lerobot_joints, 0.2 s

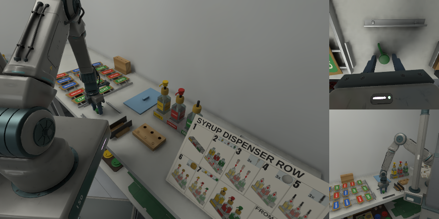R joints -91 51 8 111 -19 18 58, 4 460 18, 0 0 -100, 82 -57 0, 46. Torso joints 604. Base. Camera 384 -238 648, 0 77 -64, 100 5 6
{"j1.pos": -90.6, "j2.pos": 51.4, "j3.pos": 7.6, "j4.pos": 111.1, "j5.pos": -18.8, "j6.pos": 18.4, "j7.pos": 57.7, "grip.pos": 41, "t1.pos": 603.6, "forward.pos": 0.0, "left.pos": 0.0, "turn_left.pos": 0.0}

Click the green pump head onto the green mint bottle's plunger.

{"j1.pos": -90.6, "j2.pos": 51.5, "j3.pos": 7.7, "j4.pos": 111.0, "j5.pos": -18.8, "j6.pos": 18.5, "j7.pos": 57.6, "grip.pos": 9, "t1.pos": 603.6, "forward.pos": 0.0, "left.pos": 0.0, "turn_left.pos": 0.0}
